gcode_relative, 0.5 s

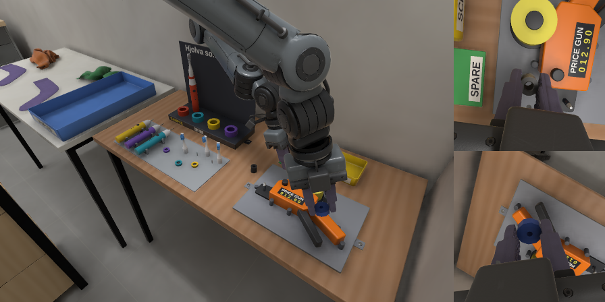R 646 -103 191, 29 6 -96, -78 -56 -27, 28. L 503 73 94, 36 -1 -93, -8 -100 -2, 20. Base. Camera 707 -459 606, -48 59 -64, 80 60 -4

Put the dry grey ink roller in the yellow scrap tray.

T1 G91 G1 X0.0 Y0.0 Z0.0 A0.0 B0.0 C0.0 S17.7
T2 G91 G1 X49.0 Y85.7 Z-3.3 A0.3 B-3.7 C17.6 S17.2
